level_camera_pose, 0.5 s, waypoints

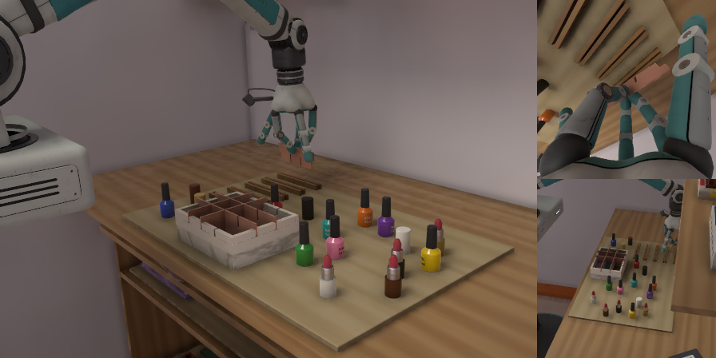R 47 307 1218, 4 100 3, 86 -5 51, 2, tips 0 -7 146, 101 -33 139, 6 7 148, -7 8 147, -101 -33 139. Base. Camera 1270, -1 30 95, 100 5 0
R512577554504600503586495551002t500500500i500500500m500500500r500500500l500500500 B500500500

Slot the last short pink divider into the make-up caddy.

R506569533505600501599495515000t500506497i493502503m494493495r506495495l509503505
